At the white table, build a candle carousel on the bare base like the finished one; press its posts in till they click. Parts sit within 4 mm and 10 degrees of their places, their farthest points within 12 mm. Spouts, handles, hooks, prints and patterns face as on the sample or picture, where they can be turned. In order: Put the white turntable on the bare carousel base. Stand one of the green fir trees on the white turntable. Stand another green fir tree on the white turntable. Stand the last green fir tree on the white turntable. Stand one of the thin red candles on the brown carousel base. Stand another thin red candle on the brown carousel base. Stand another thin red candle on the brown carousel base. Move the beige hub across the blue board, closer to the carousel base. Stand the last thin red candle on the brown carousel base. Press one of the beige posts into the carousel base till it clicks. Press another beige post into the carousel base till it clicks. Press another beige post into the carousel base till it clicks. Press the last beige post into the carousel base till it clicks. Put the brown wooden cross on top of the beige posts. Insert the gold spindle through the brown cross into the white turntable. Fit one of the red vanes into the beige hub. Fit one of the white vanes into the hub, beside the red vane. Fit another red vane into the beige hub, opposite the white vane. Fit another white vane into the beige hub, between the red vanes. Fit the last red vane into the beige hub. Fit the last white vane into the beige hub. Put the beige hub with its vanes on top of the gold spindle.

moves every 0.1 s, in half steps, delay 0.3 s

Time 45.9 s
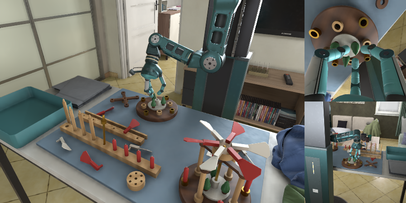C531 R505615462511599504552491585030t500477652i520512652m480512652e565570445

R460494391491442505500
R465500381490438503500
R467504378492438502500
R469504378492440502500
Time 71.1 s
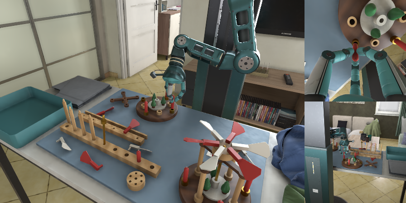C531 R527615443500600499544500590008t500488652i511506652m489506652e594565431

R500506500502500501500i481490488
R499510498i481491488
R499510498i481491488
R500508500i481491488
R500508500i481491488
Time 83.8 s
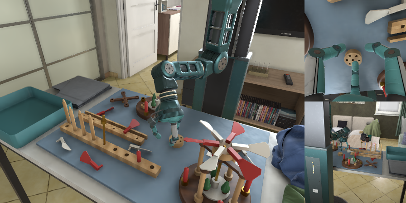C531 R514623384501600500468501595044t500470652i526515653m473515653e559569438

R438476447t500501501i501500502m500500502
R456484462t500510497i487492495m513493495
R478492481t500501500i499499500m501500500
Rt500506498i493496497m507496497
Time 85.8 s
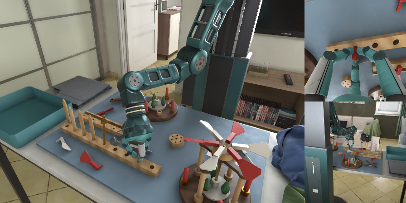C531 R492626366500600500467500594010t500487653i511506653m487507653e539562423

Ri482490488
R500496500
R500478500
R501458502
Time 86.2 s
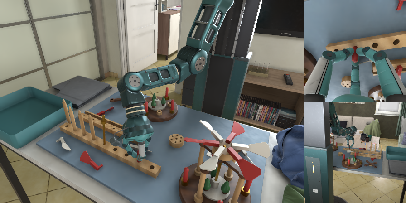C531 R492626367500600500467500594008t500488652i510506652m488507652e539562423

R499454511500504500500
R497460526502510499500
R494470555501522498500
R490478584501534496500
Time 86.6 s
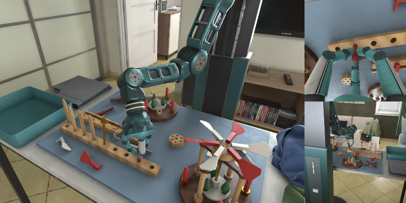C531 R492620367500600500467500594008t500488652i510506652m488507652e540563423

R486484609503546495500
R485486620503552497500
R486486624506556498500
R488488624506558498500
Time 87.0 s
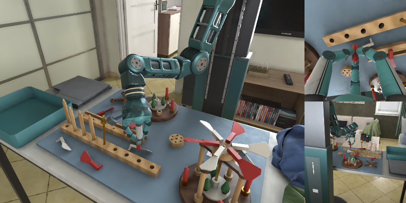C531 R491614380502600500486500599008t500488652i510506652m488507652e545566432

R488488622504562499500
R488488622502564499500
R490490621502564501500
R493492620504564501500
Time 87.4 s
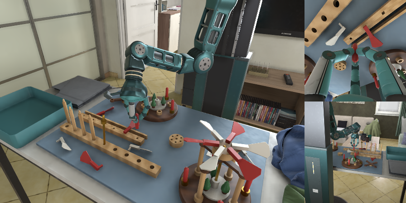C531 R488611407504600501527498596008t500488652i510506652m488507652e553569440

R501498616504566501500
R504504613502566501500
R512512611503564503500
R517518609503564503500
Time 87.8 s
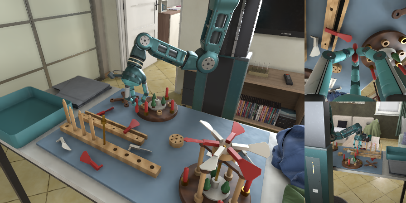C531 R486609432504600500568497573008t500488652i510506652m488507652e560569444

R520522602503562503500
R521522592503556503500
R517518570505542503500
R511512547505528503500
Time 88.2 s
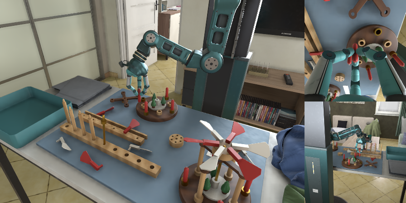C531 R489612455502600498594498534008t500488652i510506652m488507652e566570444

R504506524502514501500
hold
R501502502
R500500500502500499500
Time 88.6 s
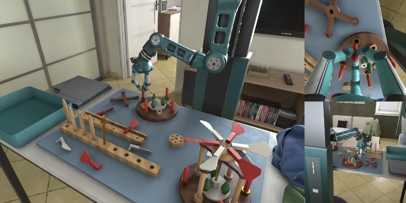C531 R492615468500600500600500507008t500488652i510506652m488507652e569570443

R500500500
hold
Rt500513493i482491488m519489487
R496506501496500499500
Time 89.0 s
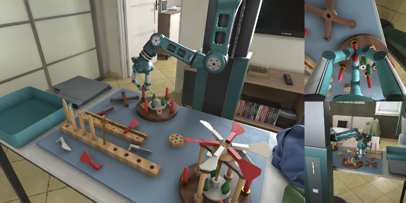C531 R492615469500600500600500506008t500488652i510506652m488507652e569570443

R494510502493500496500
R497510503
R498508501498500499500
R500508500
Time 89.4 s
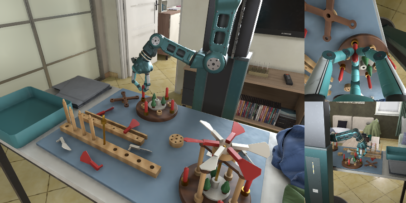C531 R492616469502600498600499506008t500488652i510506652m488507652e567570444

R500508500
hold
hold
hold
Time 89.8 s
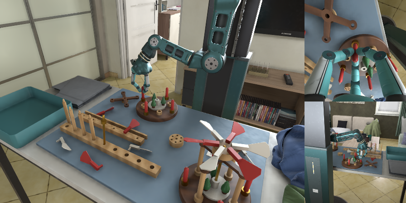C531 R491618469502600497600498506008t500488652i510506652m488507652e567570444

R500506500501500502500t500521487i473485479m527484478
R502510499501500504500t500529480i465480467m536479467
R502516499t500529479i464480466m536479466
R502520499m536479466
R500522500i465480467
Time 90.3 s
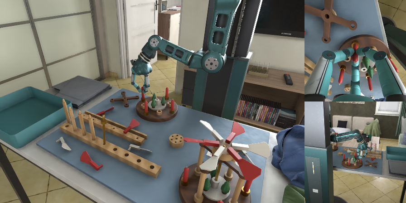C531 R491618469501600497600499506007t500489652i509505652m488507651e567570444

R499520498t500528480
R499514498
hold
hold
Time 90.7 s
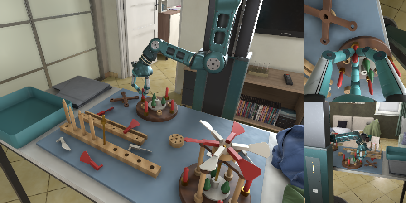C531 R491621469500600497600500506007t500489651i509505651m488507651e568570443

R500506500t500515491i480489486m521488486
R500500500t500501500i499500500m501500500
Rt500499500i501500500m499500500
Rt500499500i501501500m499500500
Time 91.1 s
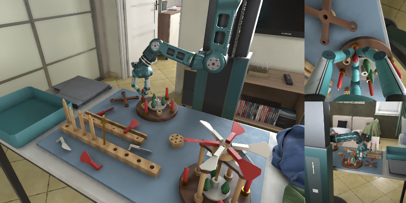C531 R491621469500600497600500506007t500489651i509505651m488507651e568570443

Rt500499499i501501499m499500499
R500498500t500498499i502501499m499501499
R500476500t500490500i509505500m492504500
R500454500t500484501i512507501m489506501
R497440497t500489501m492505501
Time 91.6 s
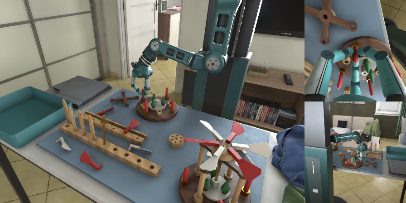C531 R491621469500600497600500506013t500486651i512507652m486508652e568570443

R492442492501496502500
R472454472499484504500
R449468452498472507500
R428476433497460503500
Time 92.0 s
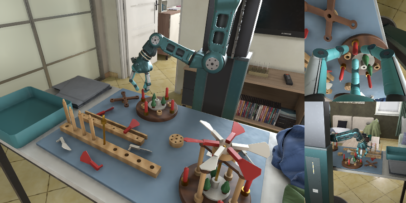C531 R491612468500600497600500506037t500472652i522513652m477513652e566570444

R416482419498454499500
R410482413499452498500
R411480410500454500500
R414478412502456501500
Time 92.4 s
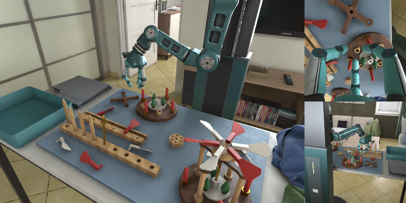C531 R479605457498600496596503529039t500472652i524514652m476514652e555569447

R416476411501460502500
R416474411499464504500
R417474411497466505500
R419474408495470505500
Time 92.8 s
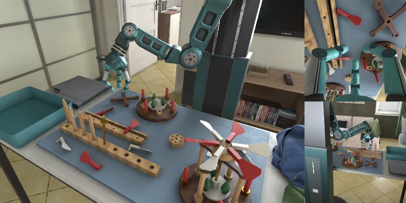C531 R461601438500600497581501559039t500472652i524514652m476514652e535563445

R423478407496474507500
R435492406498478507500
R450508410501480504500
R475516430506482498500
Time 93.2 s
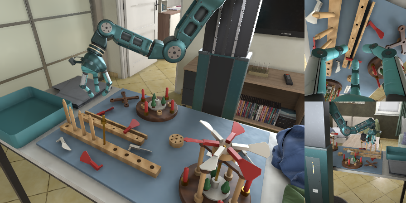C531 R443595419498600495565505576039t500472652i524514652m476514652e518554439

R494518454509484495500
R502512479
R503504495502498499500
hold
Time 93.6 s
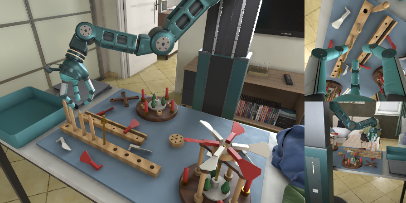C531 R435597402499600498553502585039t500472652i524514652m476514652e509545431

hold
R498518501t500502500i498499500m502499500
R498538499t500504500i496498500m504498500
R499552498
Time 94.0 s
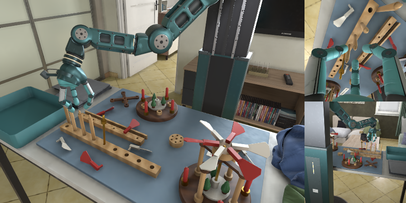C531 R435598400500600500551500586039t500472652i524514652m476514652e509545430

R500556500t500504500i496498500m504498500
R500556500t500504500i496498500m504498500
R500552500t500504500i496498500m504498500
R502542499t500504500i496498500m504498500
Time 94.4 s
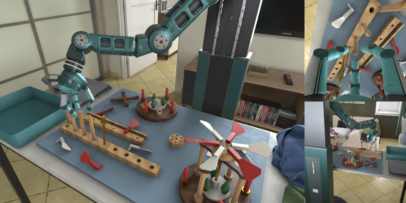C531 R435606400500600500551500586031t500476652i521512652m479512652e508545430

R502528499t500504500i496498500m504498500
R500512500t500504500i496498500m504498500
Rt500504500i496497500m504498500
Rt500504500i496497500m504498500
